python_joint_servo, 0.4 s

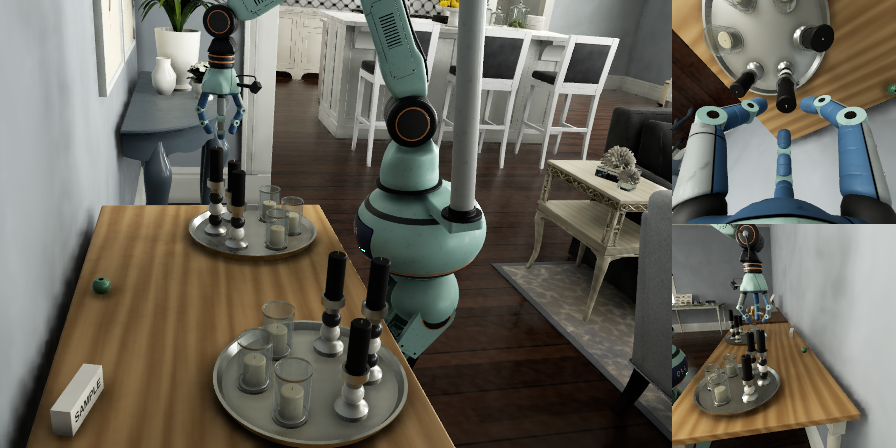R joints 12 9 108 2 56 -42, 417 -93 277, -1 -1 -100, 88 48 -1, 44, tips 0 -30 146, 26 15 147, -26 15 147. Torso joints 280. Base. Camera 488 1328 650, -24 -89 -39, -97 22 9
arm.servo_j([0.218, 0.165, 1.878, 0.027, 0.973, -0.728])
arm.gripper.move(0.044)
arm.move_thumb(0.000, -0.030, 0.146)
arm.move_index(0.026, 0.015, 0.147)
arm.move_middle(-0.026, 0.015, 0.147)
torso.move(0.280)
base.move(0.000, 0.000, 0.000)

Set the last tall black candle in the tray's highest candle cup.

arm.servo_j([0.225, -0.062, 2.034, 0.026, 1.048, -0.733])
arm.gripper.move(0.052)
arm.move_thumb(0.000, -0.034, 0.147)
arm.move_index(0.030, 0.018, 0.147)
arm.move_middle(-0.030, 0.017, 0.147)
